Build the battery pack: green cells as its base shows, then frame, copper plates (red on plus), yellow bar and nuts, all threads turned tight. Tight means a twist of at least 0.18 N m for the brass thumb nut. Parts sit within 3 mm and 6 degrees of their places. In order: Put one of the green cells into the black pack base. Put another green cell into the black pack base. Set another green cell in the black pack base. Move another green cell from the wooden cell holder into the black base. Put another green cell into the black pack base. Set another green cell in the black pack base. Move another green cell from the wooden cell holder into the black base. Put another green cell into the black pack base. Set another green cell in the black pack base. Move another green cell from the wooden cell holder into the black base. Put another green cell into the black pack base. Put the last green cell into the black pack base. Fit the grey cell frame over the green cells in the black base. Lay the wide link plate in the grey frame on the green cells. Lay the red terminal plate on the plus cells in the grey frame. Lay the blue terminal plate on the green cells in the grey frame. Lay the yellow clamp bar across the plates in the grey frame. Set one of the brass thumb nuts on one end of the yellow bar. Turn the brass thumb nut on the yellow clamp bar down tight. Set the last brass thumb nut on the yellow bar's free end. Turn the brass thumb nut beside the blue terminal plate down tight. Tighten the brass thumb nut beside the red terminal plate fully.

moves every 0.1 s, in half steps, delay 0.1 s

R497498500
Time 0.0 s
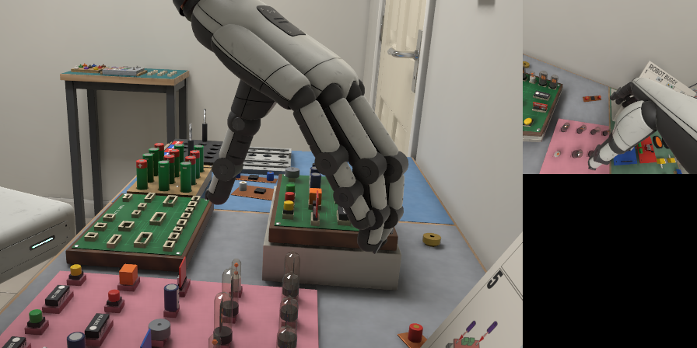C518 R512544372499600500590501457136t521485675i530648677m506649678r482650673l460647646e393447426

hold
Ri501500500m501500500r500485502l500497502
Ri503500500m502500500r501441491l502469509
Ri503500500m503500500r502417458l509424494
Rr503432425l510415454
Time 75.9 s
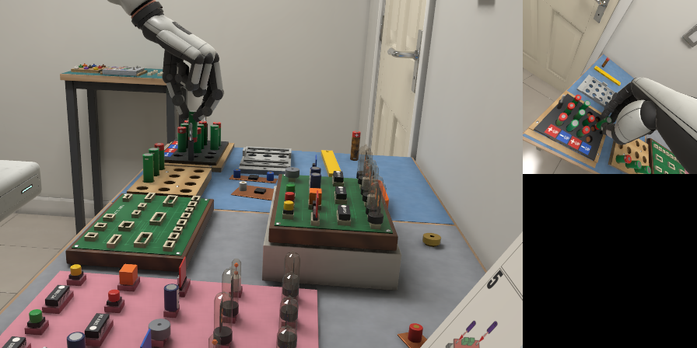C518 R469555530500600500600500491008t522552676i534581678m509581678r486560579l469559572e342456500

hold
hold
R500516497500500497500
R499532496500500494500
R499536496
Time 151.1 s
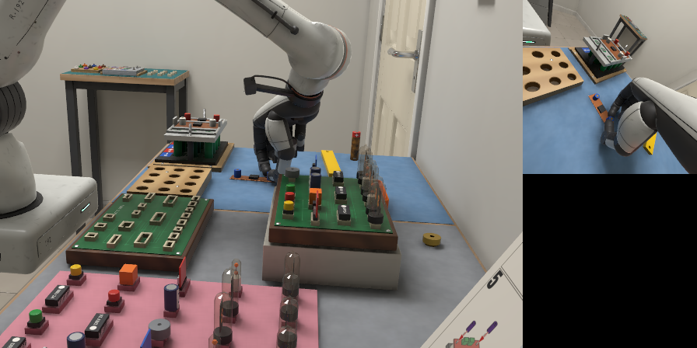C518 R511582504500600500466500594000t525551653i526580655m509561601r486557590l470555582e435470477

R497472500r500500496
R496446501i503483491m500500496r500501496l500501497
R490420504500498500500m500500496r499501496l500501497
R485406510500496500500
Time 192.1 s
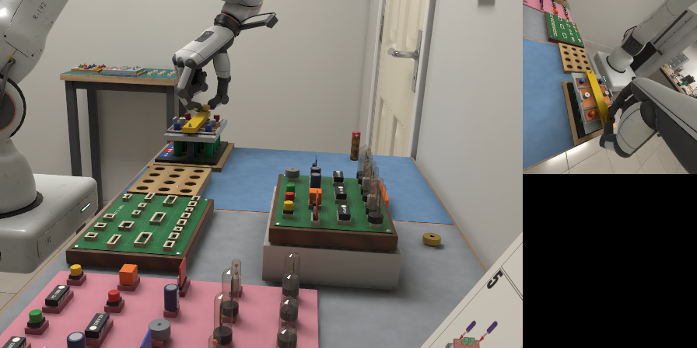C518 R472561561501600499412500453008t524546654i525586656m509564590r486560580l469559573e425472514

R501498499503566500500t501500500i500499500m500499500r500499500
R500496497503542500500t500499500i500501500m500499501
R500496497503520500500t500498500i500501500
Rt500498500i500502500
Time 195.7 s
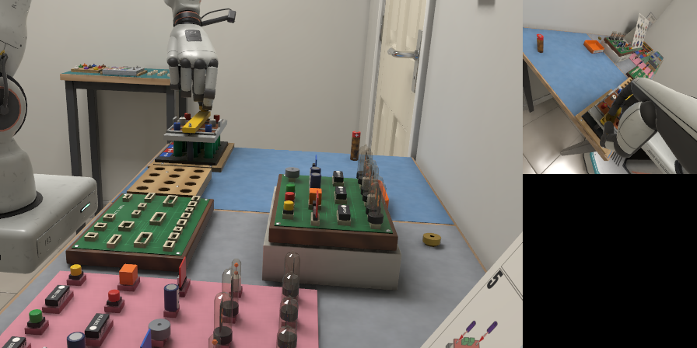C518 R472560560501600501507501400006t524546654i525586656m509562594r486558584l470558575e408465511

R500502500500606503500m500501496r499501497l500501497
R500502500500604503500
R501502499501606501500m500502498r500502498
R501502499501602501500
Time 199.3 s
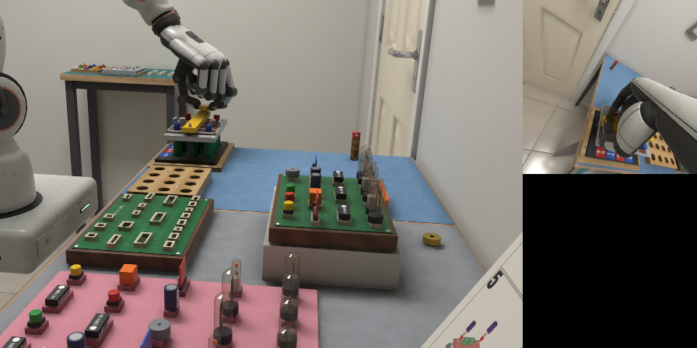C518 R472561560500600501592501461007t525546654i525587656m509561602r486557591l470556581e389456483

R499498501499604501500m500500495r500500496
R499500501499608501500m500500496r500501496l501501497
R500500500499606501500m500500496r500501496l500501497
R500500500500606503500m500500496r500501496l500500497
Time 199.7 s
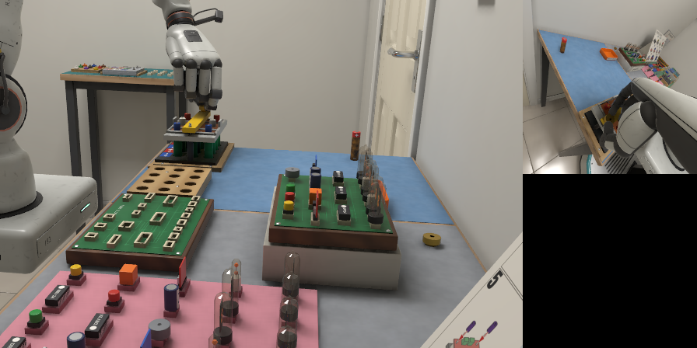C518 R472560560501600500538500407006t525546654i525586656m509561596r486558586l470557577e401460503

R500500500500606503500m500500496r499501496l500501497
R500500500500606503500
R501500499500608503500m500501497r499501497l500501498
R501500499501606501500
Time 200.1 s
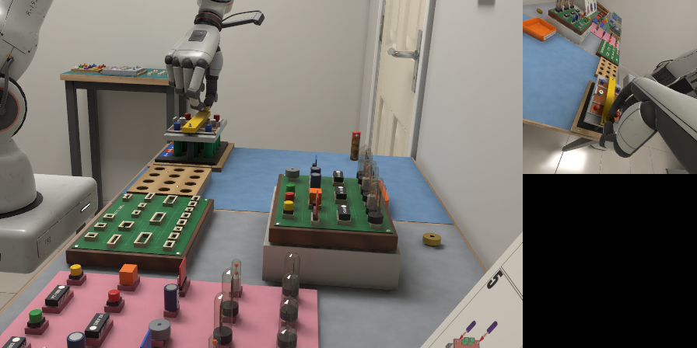C518 R472560561501600500460500409006t525546654i525586656m509562591r486559582l470559574e415469515

R501500499501602501500m500502498r500502498
R501500499503600503500
R501500499504588501500t501504499i501496499r500501500
R501500499503566500500t500500501i500499500m500499501r500499501
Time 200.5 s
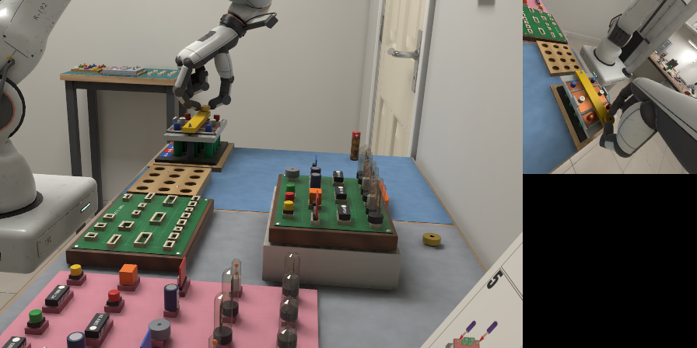C518 R472561561500600499408500461008t524546654i525586656m509564589r486560580l469559573e425472514

R500498497503542500500t500499500i500501500
Rt500498500i500502500
R500500497503504500500t500498499i500502499
hold
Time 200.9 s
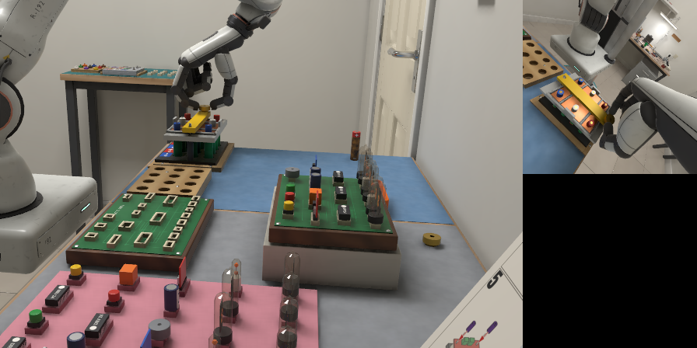C518 R472560561500600499401500485010t524544654i525589657m509563590r486559580l469559573e426471509

R499498499
R499498499503490500500
R499498499501472501500
R497498497500448500500t500500501m500499505r500499503l501498503
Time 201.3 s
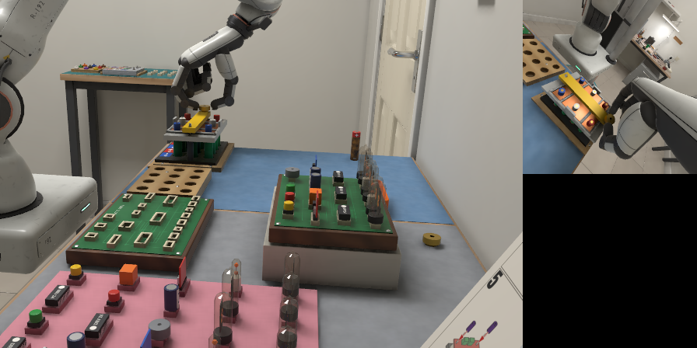C518 R472561561500600500403500476012t524543654i525589656m509563590r486559580l469559573e426472510

R497498497499426499500i499501501m500499508r500499506l501497507
R496498499499410499500m500498510r500499504
R497500500499402499500m500500509r500499508
R497498497499398499500m500501507l500500502
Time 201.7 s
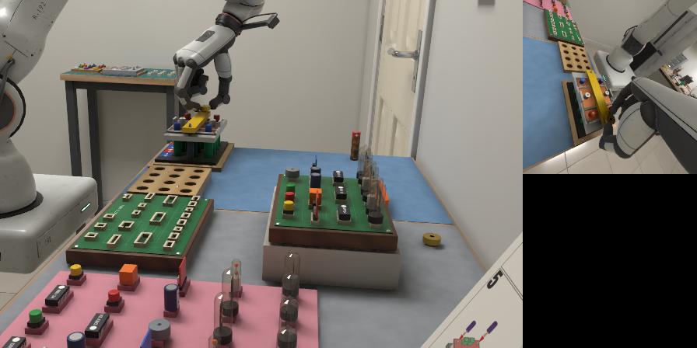C518 R472561561500600501429501430011t524543655i525590657m509560599r486558586l470556579e423472514

R497496497497398497500m500501503r500500506l500500502
R499496496497398497500m500501502l500500502
R500498497497398497500r500500502l501500502
R500498497499398499500l501500503
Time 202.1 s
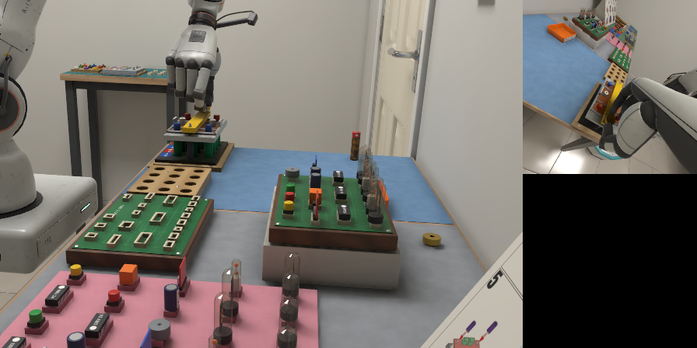C518 R472561560499600501497501400012t524543655i524591657m509562604r486557593l469556582e412467513

R499496499499396499500
R499496499500398497500
R499496499500398497500
R500496497501402499500
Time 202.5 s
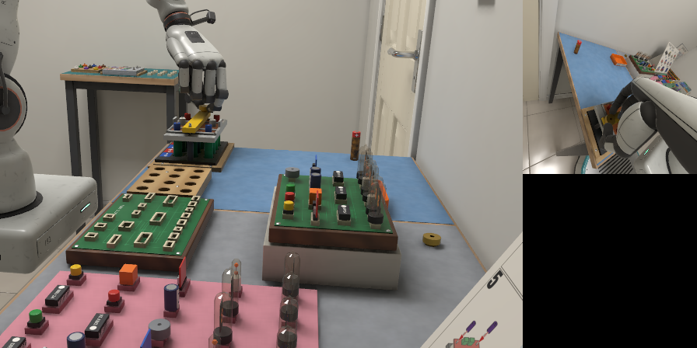C518 R472561560499600499575500434012t524543655i524591657m509562605r486557594l470556584e396458495

R500496497503406497500
R499496499503420497500t500505500i501495500
R499496499503436497500
Ri501495500
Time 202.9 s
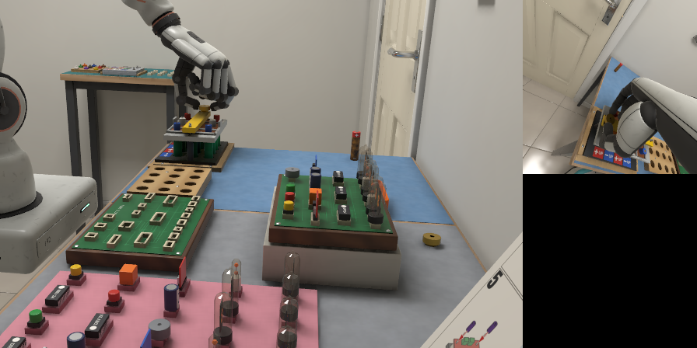C518 R473561560499600499599501488009t524545655i525588657m509562605r486557594l470556584e387456480

R500498497501512499500t500500499i500498498
R499500499501550499500t501504497i501495496m500500497r500501497l500500497
R499500499501574499500t501508496i501492495m500500495r500500496l501500496
R499498499500590500500r500500496l501501496
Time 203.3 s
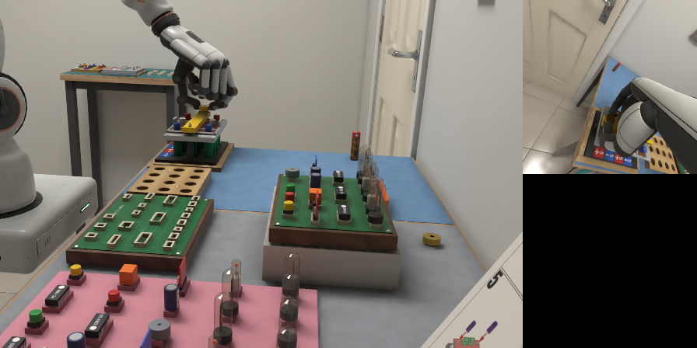C518 R472561560500600500595500467007t524546654i525587656m509562603r486557592l470556583e389456482

R499498501499598501500t501508497i501493497m500500495r500500496l501501496
R499500501499602501500i501493498m500500496r500500496
R500500500499602501500m500500496r500500496l500501497
R500500500500600503500t501508497i501492497m500500496r499501496l500501497
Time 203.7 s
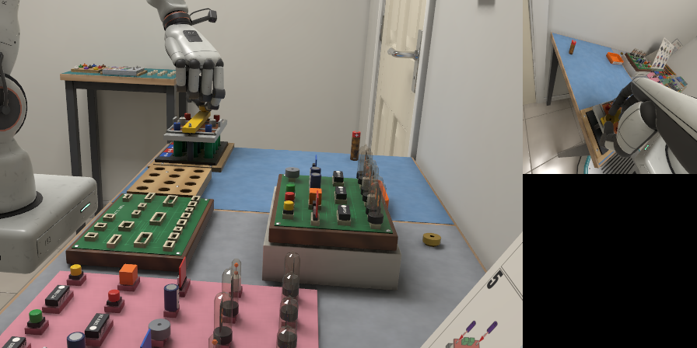C518 R472560560501600500548500412006t524546654i525586656m509562597r486557587l470557578e399459501

R500500500500602503500t501509497m500500496r499501496l500501497
R500502500500600503500m500500496r500501496l500501497
R501502501501600501500m500501496r500501497l500501497
R501502499501602501500
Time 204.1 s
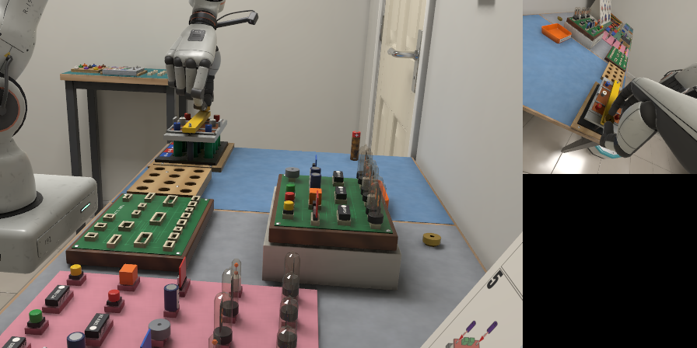C518 R472560561501600500475500403006t524546654i525586656m509562592r486558582l469558574e412467514

R501502499501602501500m500502498r499502498
R501502499501600501500
R501502499501596501500
R503502497504582501500t501504498i501496498
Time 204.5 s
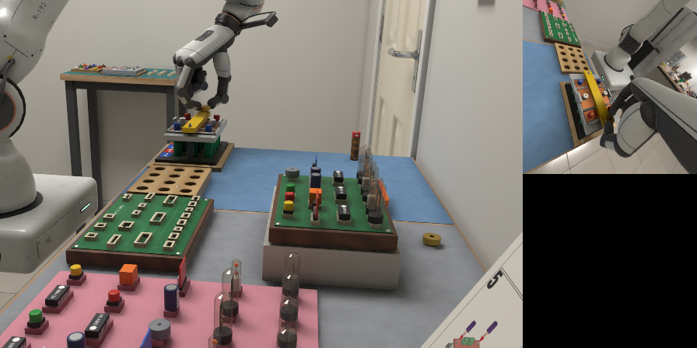C518 R472560561501600498411500454007t524546654i525586656m509564589r486560580l469559572e425472514

R503500497504564501500t500500501i500499500m500499500r500499500
R500500497503540500500t500499500i500501500
R500500497503518500500t500498500i500502500
Rt501498500i500502500
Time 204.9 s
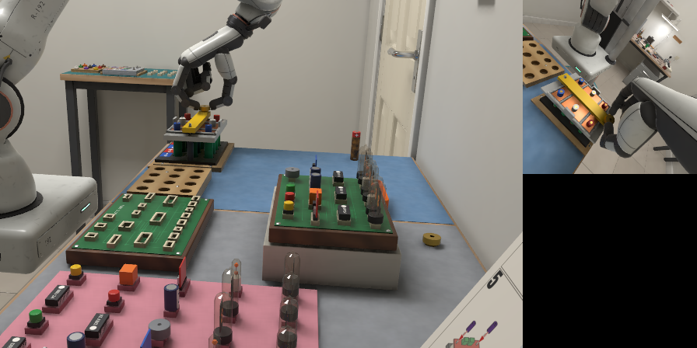C518 R472560561500600499401500485009t523545655i525587656m509564589r486559580l469559572e426471510

Rt501498500i500502500
hold
R499498499501488499500t500499500
R499498499500470500500m500499507r500498504l501498505
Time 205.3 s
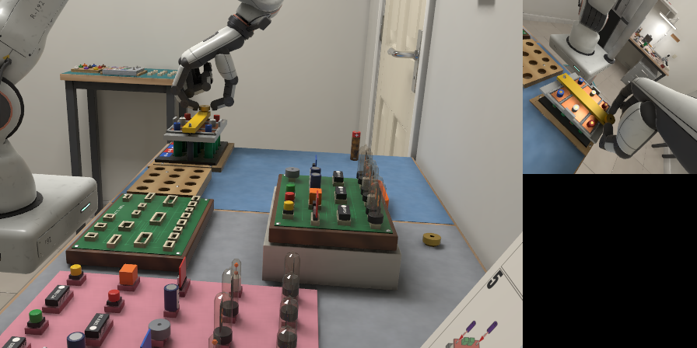C518 R473561561500600500401500485012t524543655i525589656m509563589r486559580l469559572e426471509

R499498499500446500500i499501500m500499508r501499508l500498504
R497500497500424500500m499501510r501499507l500498508
R496498499499410499500m499500508r500500504l501499506
R497498497497402497500m500499507r499500503l501499506
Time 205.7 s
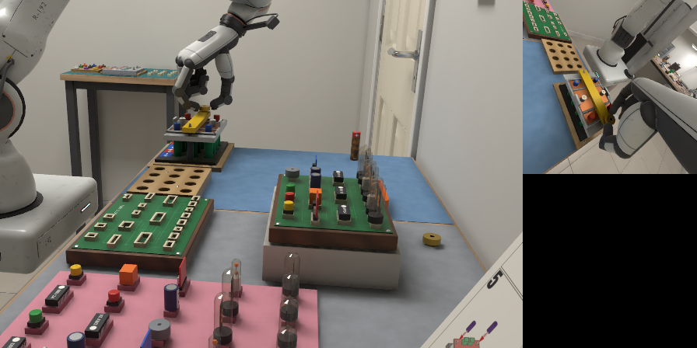C518 R472561561500600501418500443013t524543655i525590656m509563599r487557588l469556579e424472513

R497498497497398497500r499500503
R497498497497396500500m500500503r500500503
R499496499497396500500r500500503l500500501
R500496497497396497500r500500503
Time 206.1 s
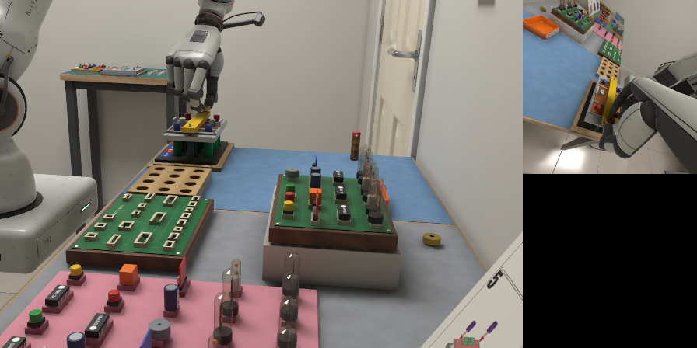C518 R472561560499600501491501400012t524542655i525591656m509562605r486557592l469556584e412467513

R500496497499398496500
R500498497500396497500
R500496497501396499500
R499496499501396499500
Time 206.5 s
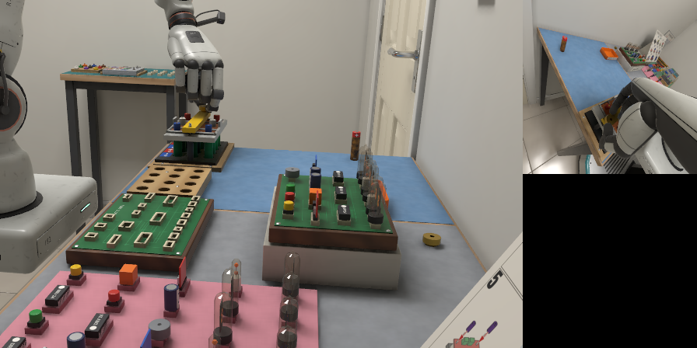C518 R472561560499600500556501417012t524543655i525591656m509562605r486557594l469556584e402461504

R499496499500400497500
R499498499500402497500
R500498497503416497500t500505500i500495500
R500496497504436499500
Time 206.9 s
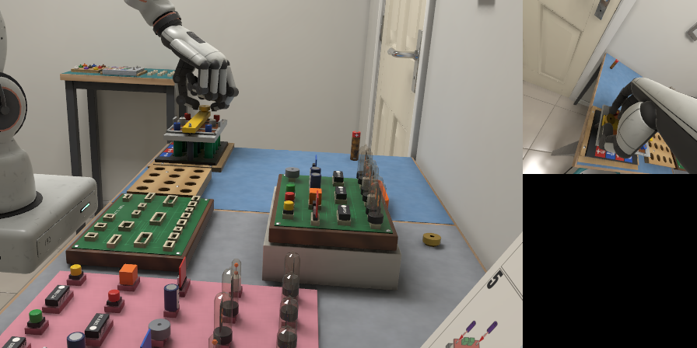C518 R473561560499600498597501476012t524543655i525591656m509562605r486557594l469556584e390456485

R499496499503470497500t500499500
R500496497503512497500t500500499i500498499l501500500
R499498499503550500500t500504497i501495497m500500497r500501497l501500498
R499498499501576501500t501508497i502492496m500500495r500500496l501501496
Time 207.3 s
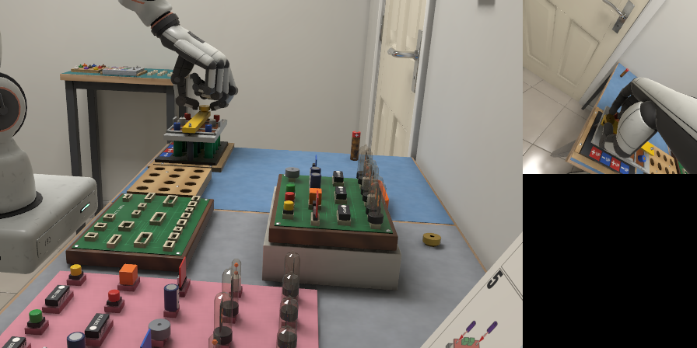C518 R473560560500600500598500480009t524545654i525588657m509562604r486557593l470556584e388456481

R499500499500592500500t501508497r500500496
R499500501497600500500t501508498i501493497m500500495r500500496l501501496
R499502501499604501500m500500496r500500496l501501497
R500502500499602501500t502508497m500500496r500501496l500501497
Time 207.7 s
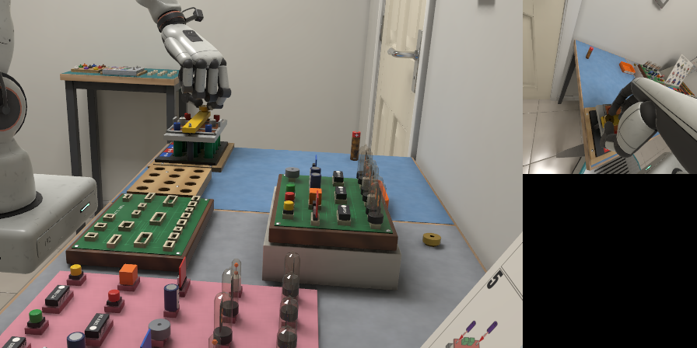C518 R472560560501600501560500420006t523546654i525586655m509562598r486557587l470557579e398459499

R500502500499604501500t503508497i501493498m500500496r500501496l500501497
R500502500500604503500m500500496r500501496l500501497
R503502500500604503500m500500496r499501496l500501497
R503504500500604503500m500501496r499501496l500501497
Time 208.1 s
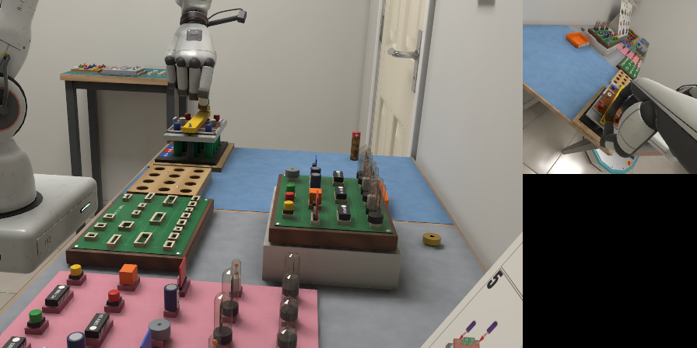C518 R472560560501600500496500400006t524546654i525585656m509562593r486558583l470558575e408465511

R503504500500604503500
R501504499503602503500m500502498r500502498
R503504497503600503500
R503504497503596503500
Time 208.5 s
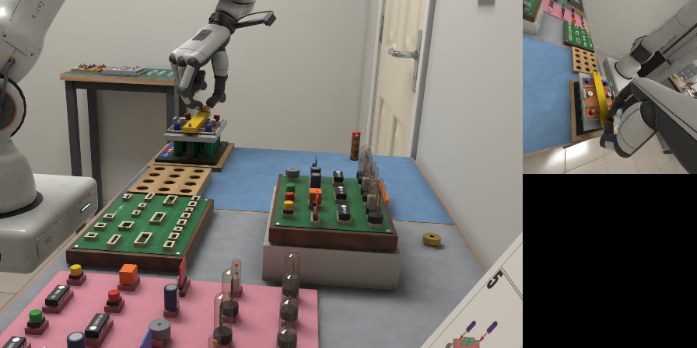C518 R472560561501600499421500439007t524546654i525585656m509564589r486560580l469559573e423472515

R503504497501584501500t501505498i500497499
R503502497503566500500t500500501i500499500m500499500r500499500
R501502496503540500500t500499500i500501500
R500502497503518500500t501498500i500502500
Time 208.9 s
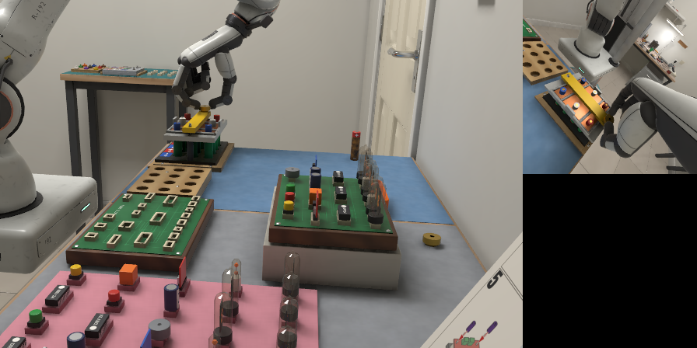C518 R472560561500600498401500484008t523546655i525586656m509563589r486559580l469559573e426471510

R500502497t501497500i500503500
R500500497503500500500
Rt500498500
R499498499503488500500t500499500
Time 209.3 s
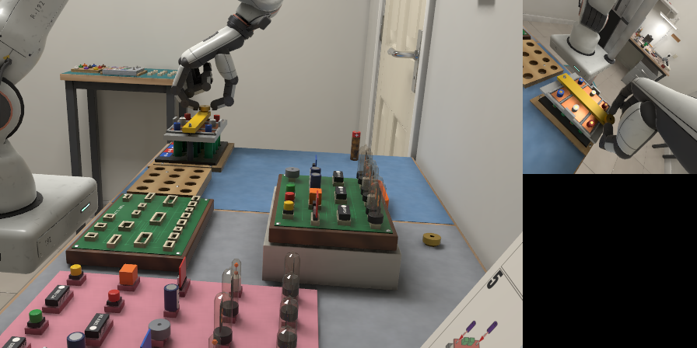C518 R473561561500600499401500486012t524543654i525589656m509563589r486559580l469559573e426471509

R499498499500470500500
R499500499499446499500i500501500m500500502r500500501l500499501
R497500497500420500500m500499505r500499503l501498503
R497498497500404500500l500499502
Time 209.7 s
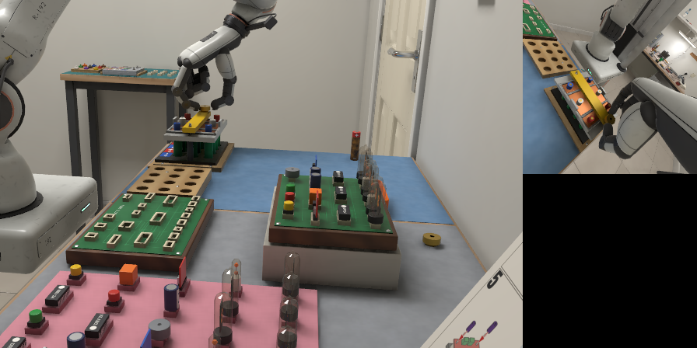C518 R472561561500600501410500456013t524542654i525590656m509563590r486559581l469559573e425472512

R497498497499396499500m500499505r500500504l500499502
R497498497497394497500m500499507r500500505l500499502
R497496497497392497500m500500508r500500505l502497505
R499496499497390497500m500500507r499500505l502497505
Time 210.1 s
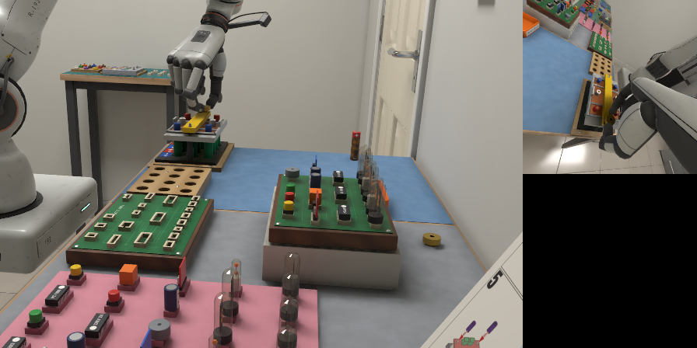C518 R472561560500600501466501406012t524542654i525590656m509561599r486558586l469557577e417470515

R499496499497390497500i499501501r499501504l501498504
R499498499499392499500m500500503r500500503l500500503
R500498497499390499500r500500503
R500496497500394497500r500499502l500501502
